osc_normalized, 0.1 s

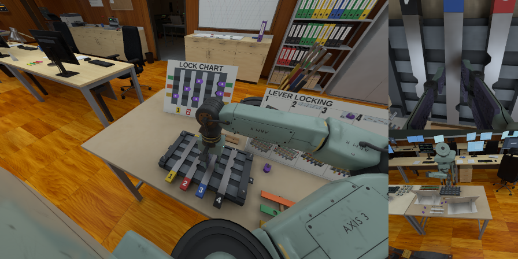R 521 100 53, 0 -12 -99, 0 99 -12, 26. Base. Camera 231 37 513, 65 32 -69, 44 -90 0

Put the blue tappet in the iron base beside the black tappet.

[0.002, 0.001, -0.013, 0.000, 0.000, 0.000, 0.75, 0.000, 0.000, 0.000]
